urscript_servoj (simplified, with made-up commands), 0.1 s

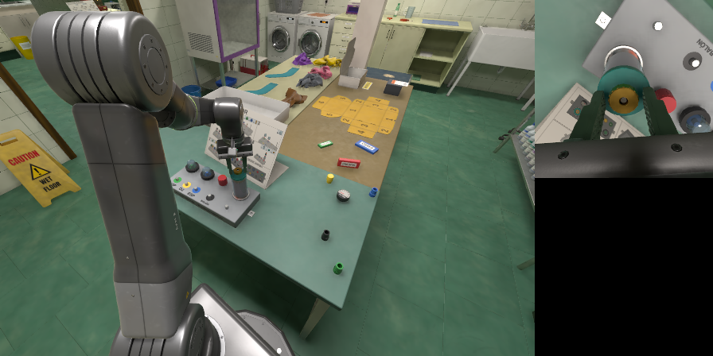R joints 53 35 83 0 62 169, 308 -442 176, 0 0 -100, 67 74 0, 39. Torso joints 472. Base. Head -52 45. Camera -119 -66 696, 43 -56 -71, -79 -62 0
servoj([0.9299, 0.6134, 1.4421, 0.0022, 1.0887, 2.9419])
rq_move(164)
set_torso([0.472])
set_base([0.000, 0.000, 0.0000])
set_head([-0.9082, 0.7866])

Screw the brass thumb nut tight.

servoj([0.9302, 0.6140, 1.4406, 0.0008, 1.0912, 2.6202])
set_base([0.000, 0.000, 0.0001])
